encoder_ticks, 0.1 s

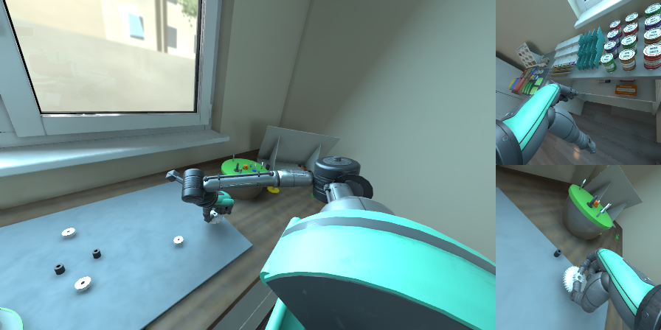R joints 91 84 -94 121 49 -104 126, 409 -457 46, -1 -7 -100, 0 -100 7, 4, tips 18 32 106, 18 59 108, 7 44 65, -10 41 58, -21 40 52. L joints 13 53 37 135 48 -116 37, 389 429 212, 0 0 -100, -86 -51 0, 96, tips 15 12 123, 21 -106 124, 4 -106 125, -13 -107 122, -28 -104 102. Torso joints 184. Base. Head -59 20. Camera 139 -80 480, 40 -81 -44, -84 -51 17
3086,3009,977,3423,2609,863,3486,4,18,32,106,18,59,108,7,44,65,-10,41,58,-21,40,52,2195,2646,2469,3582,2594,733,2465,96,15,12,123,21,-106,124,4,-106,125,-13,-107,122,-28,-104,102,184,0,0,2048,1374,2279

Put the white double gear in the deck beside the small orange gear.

3087,3012,979,3426,2608,864,3480,0,18,37,104,19,52,105,7,45,63,-10,42,56,-21,41,51,2195,2646,2469,3583,2594,733,2465,96,15,12,123,21,-106,124,4,-106,125,-13,-107,122,-28,-104,102,184,0,0,2048,1375,2279
